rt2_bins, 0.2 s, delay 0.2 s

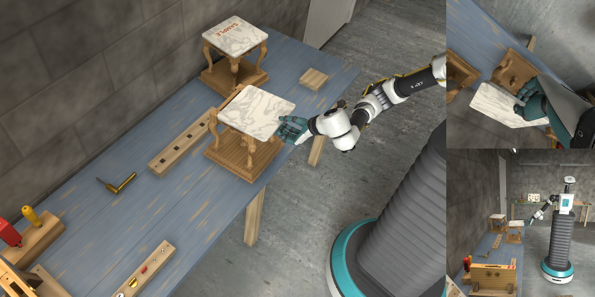R 329 -541 258, 20 -97 -15, -3 15 -99, 10, tips 15 34 124, 21 58 125, 4 58 126, -13 58 122, -27 57 109. Base. Camera 1077 6 1268, -40 -46 -79, -75 66 0

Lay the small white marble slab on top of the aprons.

0 128 128 127 127 128 129 255 130 144 120 128 120 124 128 124 126 128 127 127 128 128 128 128 128 128
